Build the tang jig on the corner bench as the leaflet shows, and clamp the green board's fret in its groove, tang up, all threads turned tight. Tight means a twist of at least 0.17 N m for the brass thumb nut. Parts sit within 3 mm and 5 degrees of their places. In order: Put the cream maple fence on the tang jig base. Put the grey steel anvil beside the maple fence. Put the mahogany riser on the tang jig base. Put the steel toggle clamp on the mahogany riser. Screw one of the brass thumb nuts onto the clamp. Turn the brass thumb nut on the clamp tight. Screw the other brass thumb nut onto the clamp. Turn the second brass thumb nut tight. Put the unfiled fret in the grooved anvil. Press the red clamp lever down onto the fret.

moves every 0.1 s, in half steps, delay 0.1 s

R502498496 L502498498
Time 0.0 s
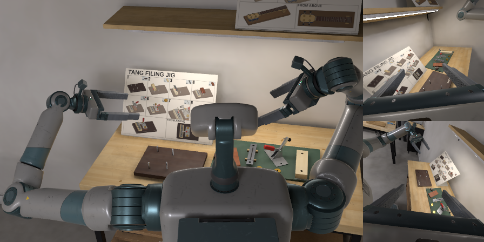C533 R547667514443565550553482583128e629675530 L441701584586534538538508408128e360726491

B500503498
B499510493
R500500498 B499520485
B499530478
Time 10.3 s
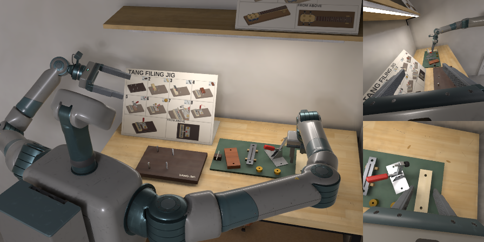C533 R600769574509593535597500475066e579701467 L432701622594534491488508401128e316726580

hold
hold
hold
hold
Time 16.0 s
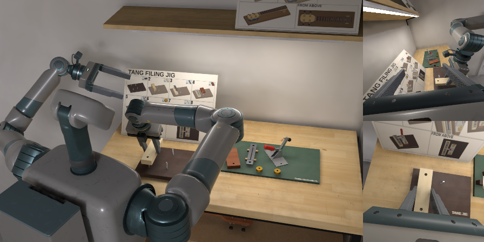C533 R453759591510593535596500473043e523692530 L431701622594534491488508401128e316726580

R502512498
R502514498
R502512498
R500510496
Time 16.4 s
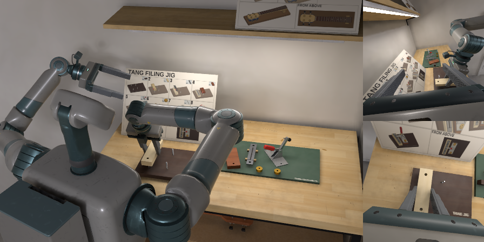C533 R453761591510593535596500473043e523693530 L431701622594534491488508401128e316726580

hold
hold
hold
hold
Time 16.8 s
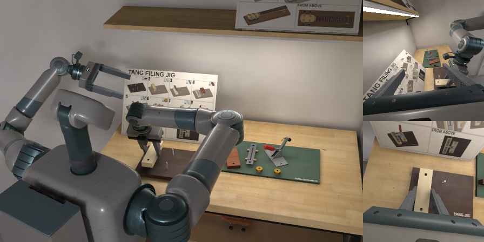C533 R453763591510593535596500473043e523694530 L431701622594534491488508401128e316726580

R500508498
R500518496
R500526498
R500526496
R500522496
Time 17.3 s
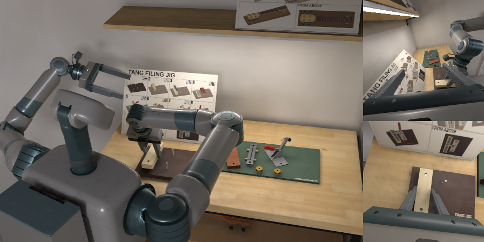C533 R453765591510593535596500473043e523695530 L431701622594534491488508401128e316726580

R500514498
hold
hold
hold
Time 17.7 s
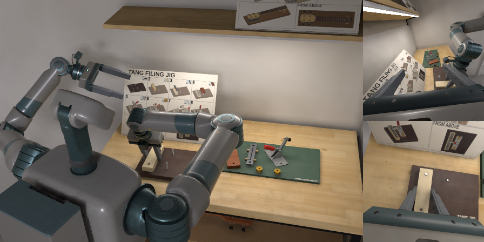C533 R453768591510593535596500473043e522697530 L431701622594534491488508401128e316726580

hold
hold
R500500496500500500511
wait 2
R500498498
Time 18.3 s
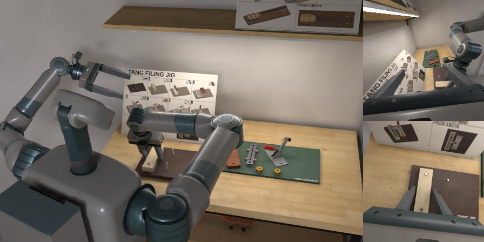C533 R453769591510593535596500473054e522698530 L431701622594534491488508401128e316726580

hold
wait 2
R500474496
R502450496
R512416497
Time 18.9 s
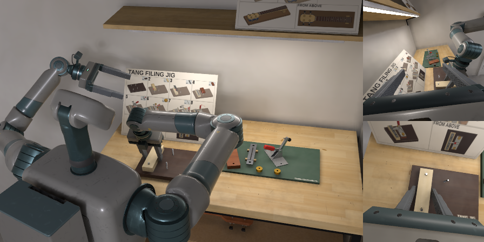C533 R453767591510593535596500473054e522697530 L431701622594534491488508401128e316726580

R528400497
R564412499
R602438501e574464457
R632466502e595480442
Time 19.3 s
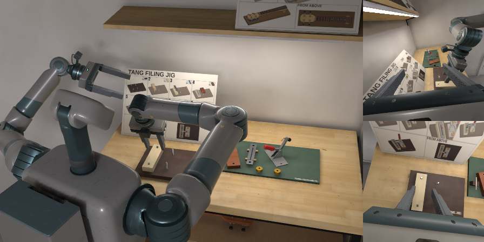C533 R459754591510593535596500473054e526689528 L431701622594534491488508401128e316726580

R646482501
R650492501
R650494501
R650498501498500500500
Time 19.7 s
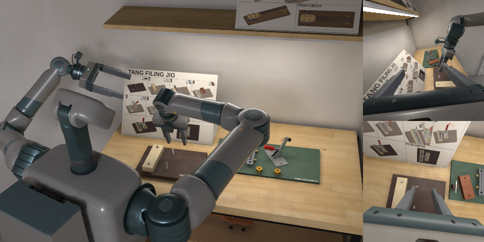C533 R482751592510593535596500473054e541687519 L432701622594534491488508401128e316726580

R650500501
R652502501
R652504501
R652506501
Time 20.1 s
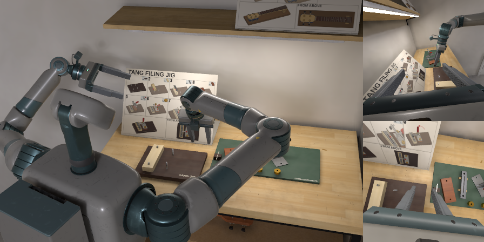C533 R506751593509594534596500473054e554688507 L431701622594534491488508401128e316726580

R650508501
R650510501e545512442
R648512501e538512448
R638514500e530512457
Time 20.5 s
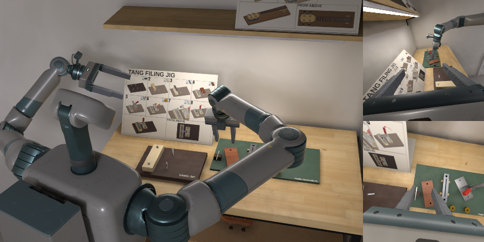C533 R530752594509594534596500473054e563690497 L431701622594534491488508401128e316726580

R624516500e524516465
R598516499e515512477
R574516499 Le504498504
R548514498
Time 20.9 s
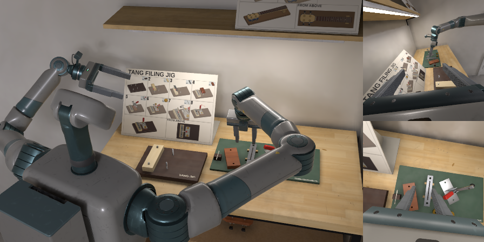C533 R549755594509594534596500473054e568692490 L431701622594534491488508401128e316726580

R530510497
hold
hold
hold
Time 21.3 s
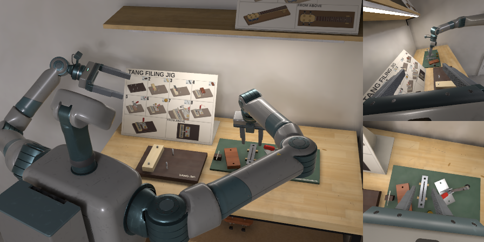C533 R553757594509594534596500473054e569693489 L431701622594534491488508401128e316726580

hold
hold
R500498498
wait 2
R500522498500500500488
R500544498
R502562498
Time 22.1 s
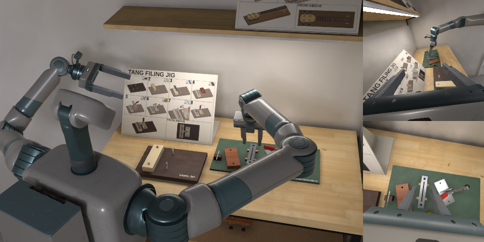C533 R554758594510593534596500473042e569693489 L431701622594534491488508401128e316726580

R502562498
R500550498
R500534496
hold
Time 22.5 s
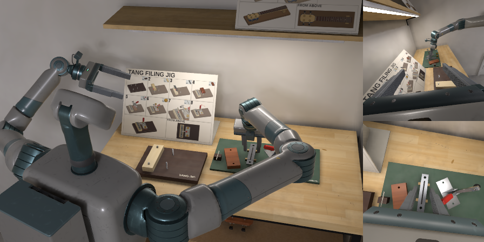C533 R554767595510594534596500473042e568698489 L431701622594534491488508401128e316726580

R500506496
hold
R500500498
hold
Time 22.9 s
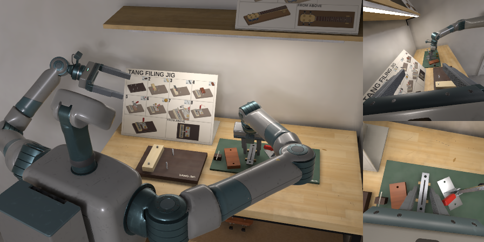C533 R554770594510594534596500473042e568700489 L431701622594534491488508401128e316726580

hold
R500498498500500500460
R500498498500500500460
R500498498500500500473
hold
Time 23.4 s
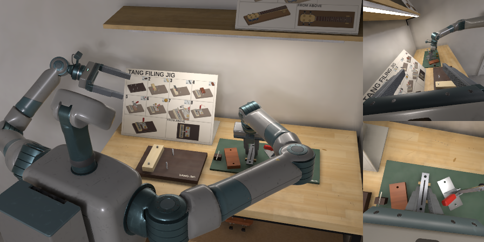C533 R554770595510594534596500473026e568700489 L431701622594534491488508401128e316726580

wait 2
R496478496
R486458495
R452444496
R416442494
R384446495
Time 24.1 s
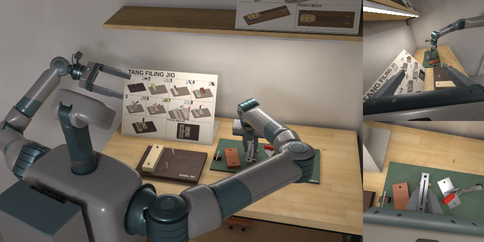C533 R552766594510594534596500473026e568697489 L432701622594534491488508401128e316726580

R370448496
R364450496
R362454494
R362456494
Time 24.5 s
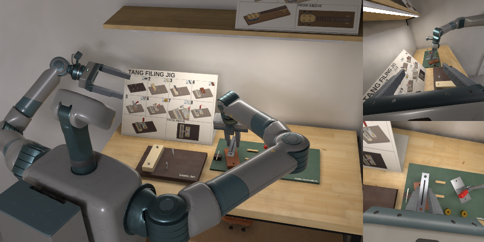C533 R532758594510593534596499473026e564693495 L431701622594534491488508401128e316726580

R360460493
R358468493
R356474493e437476565
R356480493
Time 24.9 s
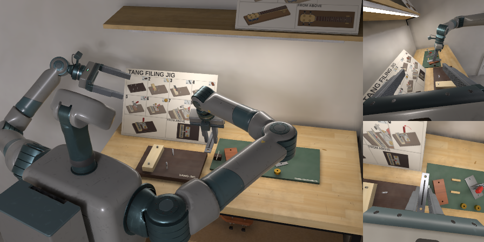C533 R510752594510594534596499473026e557689505 L431701622594534491488508401128e316726580

R356484493
R354490493
R354496493
R354502493502498502500
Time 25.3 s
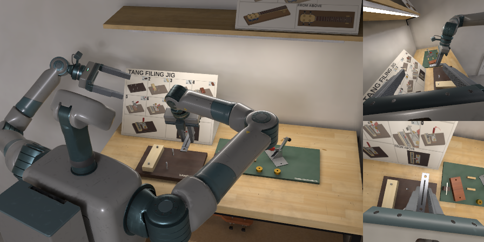C533 R487749593510594534596499473026e545686515 L431701622594534491488508401128e316726580

R360510493
R376524494
R398540493500500502500
R428546495
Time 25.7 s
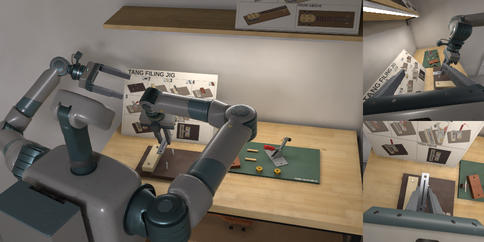C533 R464751593509593534596500474026e531687526 L431701622594534491488508401128e316726580

R454544494
R474534495
R486524495
hold
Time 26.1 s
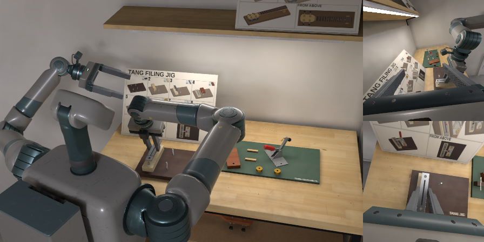C533 R454758592509594534596500473026e524691530 L431701622594534491488508401128e316726580

hold
hold
hold
hold
hold
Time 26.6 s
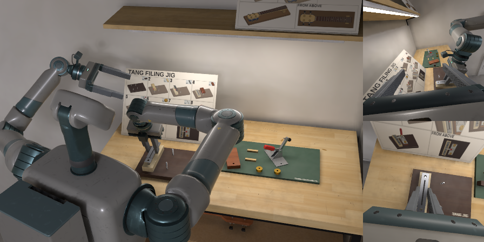C533 R453760592509594534596501474026e523693530 L431701622594534491488508401128e316726580

hold
R502502498
R502508498
R500514496
R500514496
R500512496
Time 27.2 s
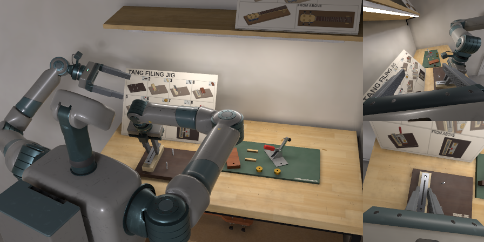C533 R454762592509594534596501474026e523693530 L431701622594534491488508401128e316726580

R500510498
hold
hold
R500500496
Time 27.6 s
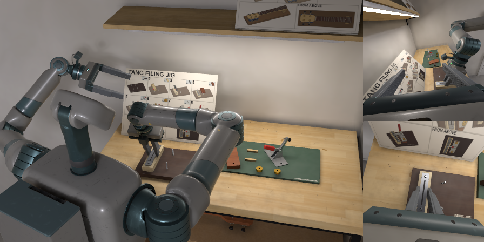C533 R454764592509594534596501473026e523695530 L431701622594534491488508401128e316726580

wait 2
R500500496500500500540
R500500496500500500540
R500500498500500500540
hold
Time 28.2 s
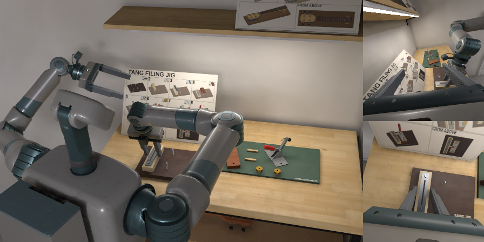C533 R454764592509594534596500473059e523695530 L431701622594534491488508401128e316726580

hold
hold
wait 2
R506478496
R516462495500498500500
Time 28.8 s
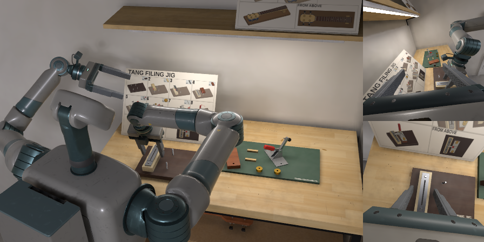C533 R453764592509594534596500474068e523695530 L431701622594534491488508401128e316726580

R551456490500494500500
R585466486500490500500e574476459
R617476483500488500500
R633482482500486500500
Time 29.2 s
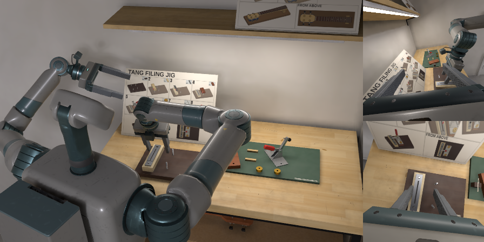C533 R462758591508594534597500477068e528692527 L431701622594534491488508401128e316726580

R637486480498484500500
R639486480498484500500
R639490480498484500500
R641492481500484500500
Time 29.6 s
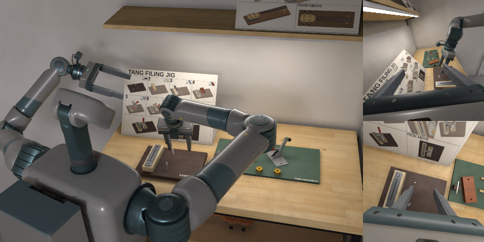C533 R484756589505594534599500485068e546690515 L431701622594534491488508401128e316725580

R641494481500484500500
R641496481500486500500
R639500480500486500500e568504413
R637502482500486500500
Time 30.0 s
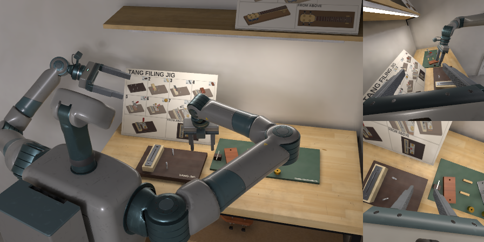C533 R506756586502594534600500494068e560691501 L431701622594534491488508401128e316725580

R625506484500486500500
R609508485500488500500
R587512486
R565514489500494498500
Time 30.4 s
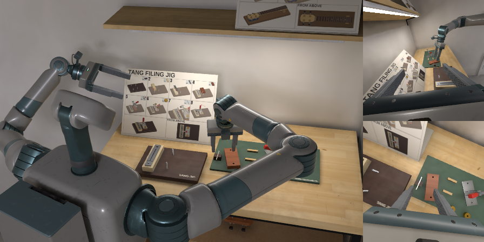C533 R526757584499594534600501501068e569692488 L431701622594534491488508401128e316726580

R542512492
R526510495
hold
hold
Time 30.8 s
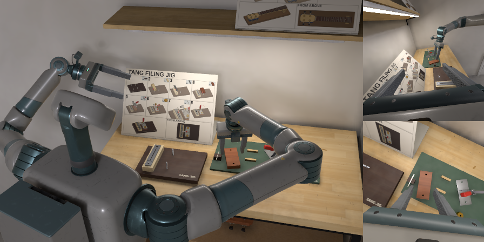C533 R533759583499594534600500503068e571694484 L431701622594534491488508401128e316726580

hold
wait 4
R500520496
R500544496
R500560496
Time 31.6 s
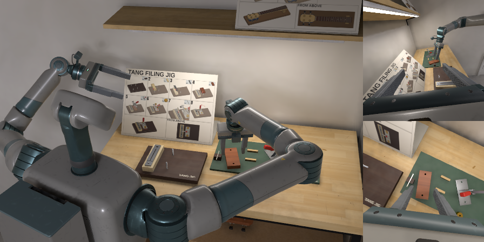C533 R533760583499594534600500503068e572694484 L431701622594534491488508401128e316726580

R502560498
R502548498
R502534496
R500518496502502500500
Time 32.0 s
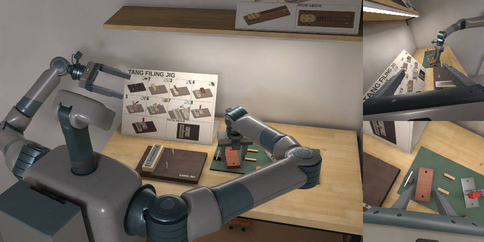C533 R533769583499594534600500503068e571700484 L431701622594534491488508401128e316726580

hold
hold
hold
hold
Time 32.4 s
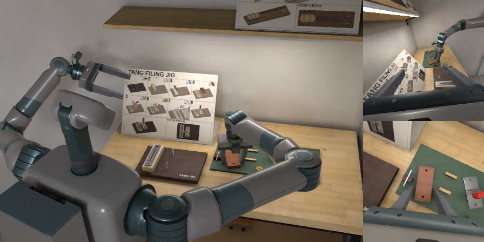C533 R533772583499594535600500503068e571701483 L431701622594534491488508401128e316726580

R502498498500500500460
R502498498500500500460
R500498498500500500460
R500498498500500500490
R500498498500500500490
R500498498500500500490
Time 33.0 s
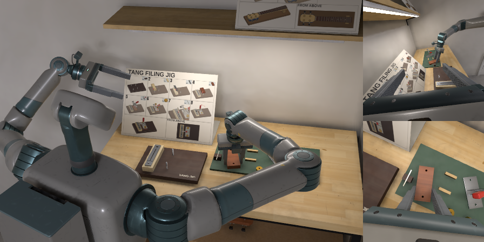C533 R533772583499594535600500503051e571701484 L431701622594534491488508401128e316726580

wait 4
R500476496e500482502
R500452496
R500420498
R494400498
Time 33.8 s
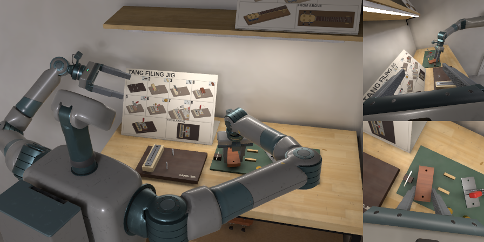C533 R533768583499594534600500502051e572699484 L431701622594534491488508401128e316726580

R470390497500504500500
R442394495500508500500
R406420494500512500500
R382450492500516500500
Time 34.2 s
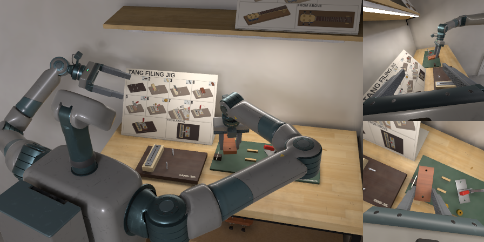C533 R528752583500594535600500500051e571691485 L431701622594534491488508401128e316726580

R366478492500518500500e448474576
R360496491500520502500e442480579
R358508491500520502500
R358518489500518502500
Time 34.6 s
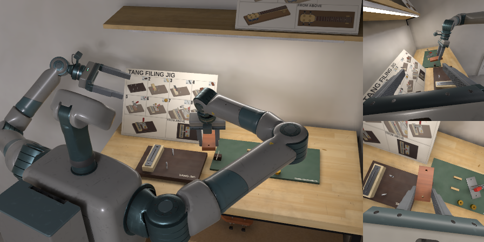C533 R507748582504594534599500490051e564685495 L431701622594534491488508401128e316726580

R360524491500518500500
R364530492500518500500
R376534492500516500500
R390534491500514502500
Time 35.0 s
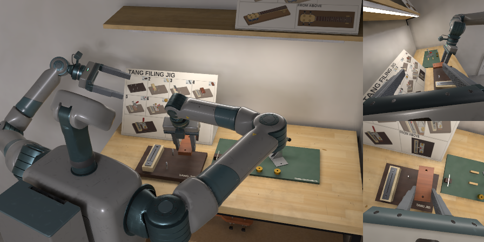C533 R485752582507594534598500479051e552685509 L431701622594534491488508401128e316726580

R414530492502510502500
R436524493
R460518494
R476512495500502500500
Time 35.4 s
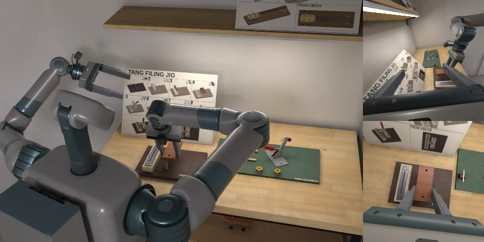C533 R471757581509594533597500474051e541689519 L431701622594534491488508401128e316726580

R488508497
R494502498
hold
hold
